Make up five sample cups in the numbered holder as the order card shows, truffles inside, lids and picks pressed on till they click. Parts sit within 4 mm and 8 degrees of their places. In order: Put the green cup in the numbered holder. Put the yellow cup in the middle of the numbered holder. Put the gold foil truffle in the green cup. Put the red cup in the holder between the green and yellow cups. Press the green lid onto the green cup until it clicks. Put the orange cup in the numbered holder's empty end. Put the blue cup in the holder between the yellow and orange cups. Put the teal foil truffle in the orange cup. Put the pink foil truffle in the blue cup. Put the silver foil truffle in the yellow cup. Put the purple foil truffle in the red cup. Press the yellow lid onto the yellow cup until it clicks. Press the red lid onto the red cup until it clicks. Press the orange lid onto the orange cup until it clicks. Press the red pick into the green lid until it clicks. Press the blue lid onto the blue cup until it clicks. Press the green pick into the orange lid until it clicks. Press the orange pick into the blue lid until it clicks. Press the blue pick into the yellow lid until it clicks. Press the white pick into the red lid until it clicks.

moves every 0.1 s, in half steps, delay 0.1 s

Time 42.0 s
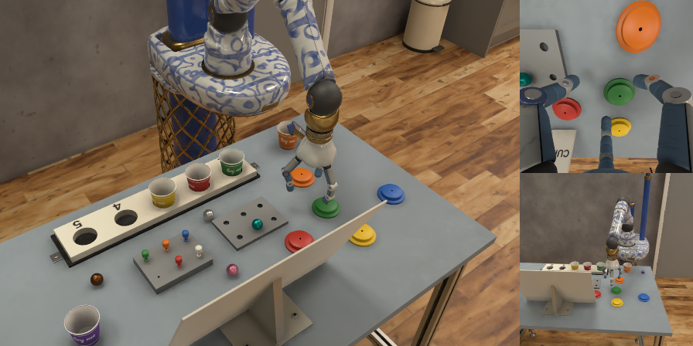C541 R541721484499600501599501512086t500450646i544525647m456525647e514614546

R530514497
hold
hold
hold
R500516496t500503500i498499500m502499500
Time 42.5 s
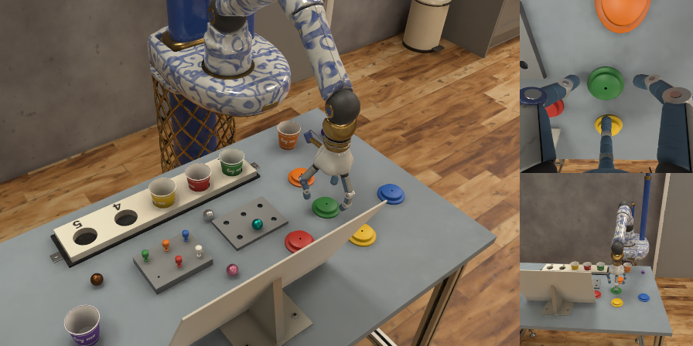C541 R548725483500600500599500512086t500450646i544525647m456525647e518619544

R500532496t500509500i493496500m507496500
R498536496t500512500i490494500m510494500
R498528500t500512500i490494500m510494500
R500518500t500512500i489494500m511494500
R500512500t500501500i498499499m502499499
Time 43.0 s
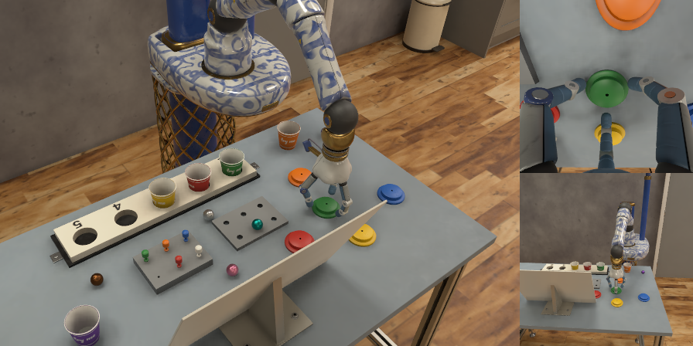C541 R548732482500600500599500512065t500461646i535520647m464520647e519623542

R500506500t500504499i493496498m507496498
Rt500508498i489494497m511494497
R500502500t500510498i487493497m513493497
hold
hold
